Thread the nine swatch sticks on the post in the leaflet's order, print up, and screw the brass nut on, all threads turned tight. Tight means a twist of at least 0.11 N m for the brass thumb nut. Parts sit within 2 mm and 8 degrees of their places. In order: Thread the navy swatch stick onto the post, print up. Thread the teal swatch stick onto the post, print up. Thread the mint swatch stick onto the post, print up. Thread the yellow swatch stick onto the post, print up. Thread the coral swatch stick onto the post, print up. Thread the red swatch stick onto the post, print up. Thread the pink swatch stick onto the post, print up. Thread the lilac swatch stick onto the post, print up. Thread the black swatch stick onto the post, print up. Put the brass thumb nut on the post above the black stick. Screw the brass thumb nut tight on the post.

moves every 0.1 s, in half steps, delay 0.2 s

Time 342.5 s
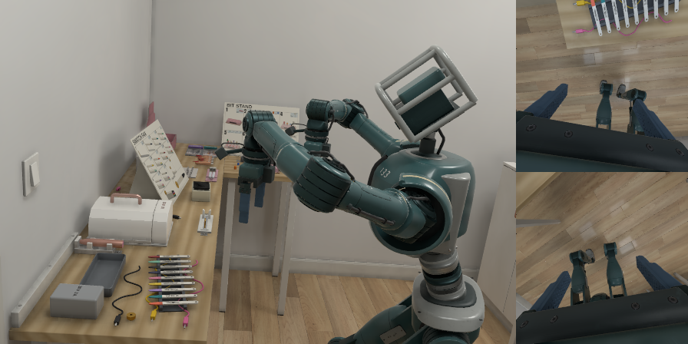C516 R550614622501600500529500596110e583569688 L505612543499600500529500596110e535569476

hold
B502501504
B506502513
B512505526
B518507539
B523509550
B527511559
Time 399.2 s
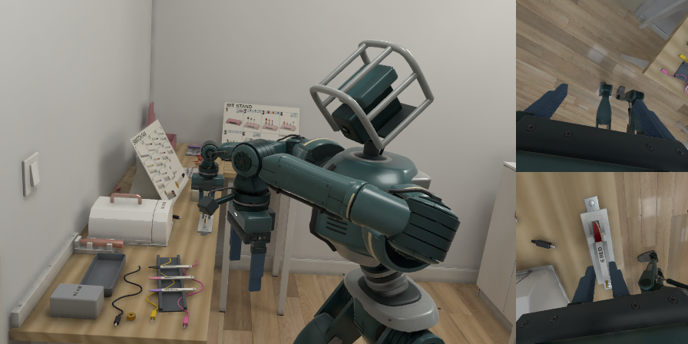C516 R468664678500600500599500511024e543603683 L503612465500600499467500594110e567569428

R489500397500452500500
R489500397500452498500
R489500397500452498500
R489500395498452500500
R489500395498454500500
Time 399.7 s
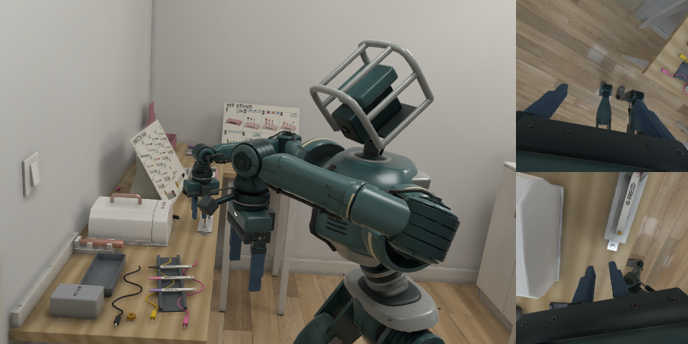C516 R465662651500600501585500552024e533600681 L504612465500600499467500594110e567569428

R489500397500454500500
R489500397500452500500
R489498397498452500500e427480458 Le500500500
R489500397498452500500
R489498397500452500500
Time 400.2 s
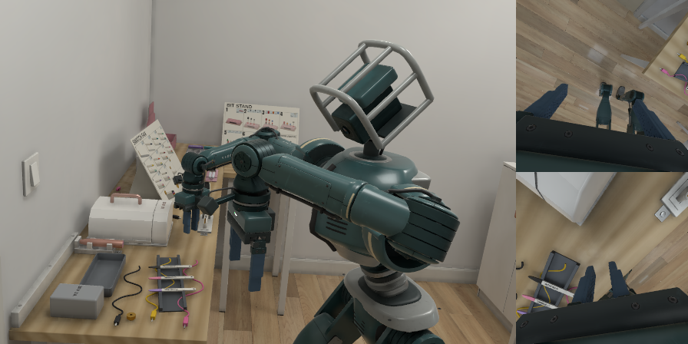C516 R461662622500600501553499585024e514597674 L503612465500600499467501594110e567569428

R491500396500454500500
R489500397498454500500
R489500397498452500500e435488422
R492506402500454500500e444486424
R493516412500460500500
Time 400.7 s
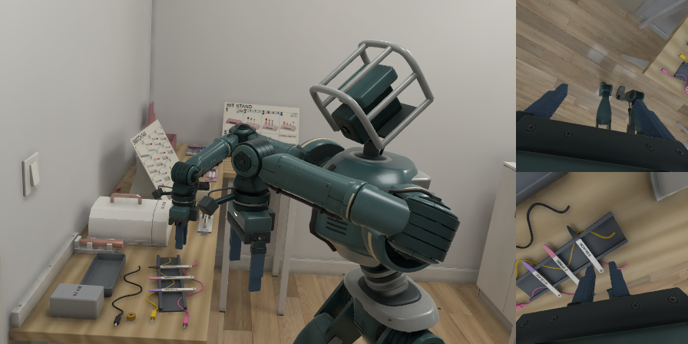C516 R459662596500600500515500599024e494592658 L503612465500600499467501594110e567569428

R493526436498472500500
R497534470498486500500
R499528494
R500514500
hold
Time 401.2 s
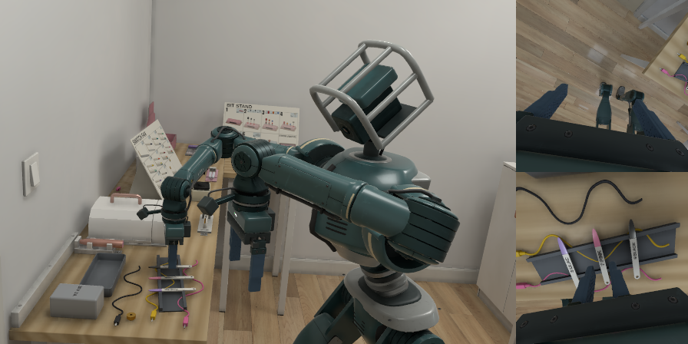C516 R456666574500600500480500598024e482593642 L503612465500600499467500594110e567569428

hold
hold
R500518500
R500536500
R500534502
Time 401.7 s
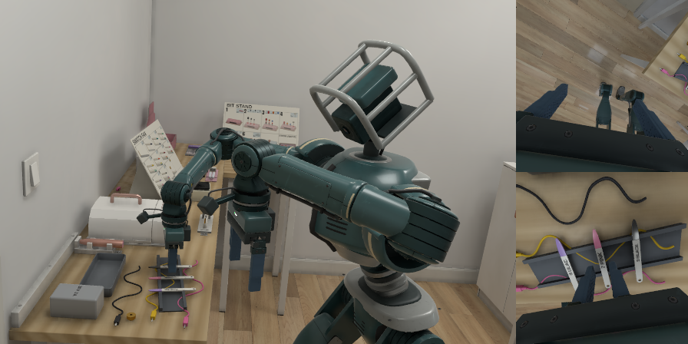C516 R456669574500600500479500598024e482593641 L503612465500600499467500594110e567569428

R500522500
R500512500
hold
hold
R500500500500500500476
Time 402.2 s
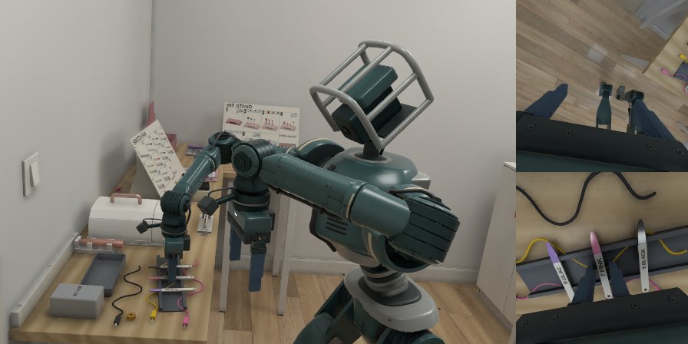C516 R456676574500600500479500598024e481596640 L503612465500600499467500594110e567569428

hold
hold
hold
hold
hold
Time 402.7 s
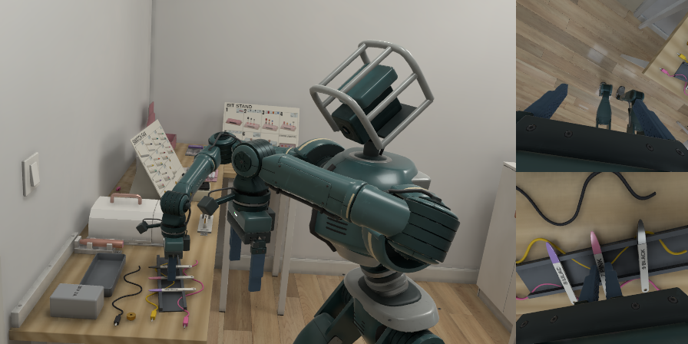C516 R456676574500600500479500598011e481597640 L503612465500600499467500594110e567569428

R500476500
R503452506500504500500
R509438529500514500500
R516436557500526500500
R525456580500536500500
R530484595502544500500
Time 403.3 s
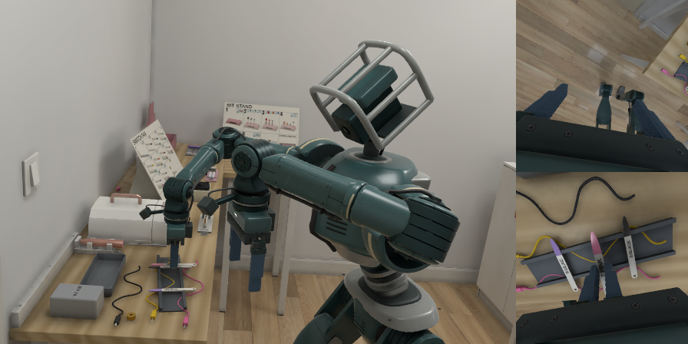C516 R457667577500600500484500599011e484593644 L503612465500600499467500594110e567569428

R531498603502548498500
R529500603500548498500
R525500604500548500500
R523500604502548500500
R521500604502548500500
